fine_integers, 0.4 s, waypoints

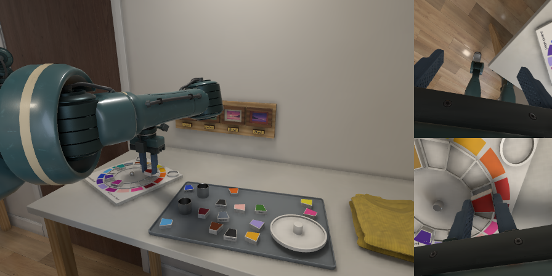R 504 -246 51, -1 1 -100, -42 -91 0, 30. L 499 161 222, 0 0 -100, 0 -100 0, 110. Base. Camera -356 -425 450, 95 -2 -32, -3 -100 -2
50397,-24560,5077,-30618,6698,169,3036,49861,16111,22165,-31411,-4,-14,11000,0,0,0

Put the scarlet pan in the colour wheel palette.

50374,-24540,4513,-30615,6636,140,2835,49859,16127,22158,-31412,-8,-14,11000,-5,-3,2
